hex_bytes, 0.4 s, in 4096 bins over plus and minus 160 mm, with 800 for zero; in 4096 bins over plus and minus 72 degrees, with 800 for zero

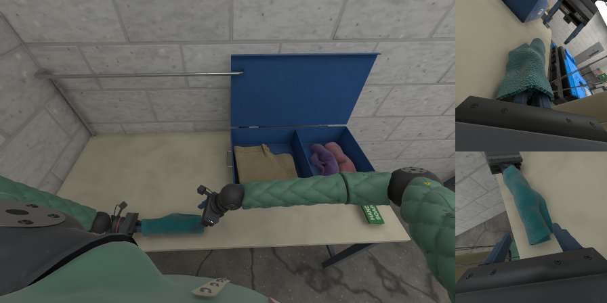R -115 751 304, -64 77 -2, 13 14 98, 84. L -310 825 288, 95 32 3, 19 -48 -85, 14. Base. Head 20 49. Camera 861, 0 76 65, 100 0 0

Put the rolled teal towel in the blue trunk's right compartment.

98C7B58F77CA6AE77E1C67FF7FB7FE800800800EA6800800800800800
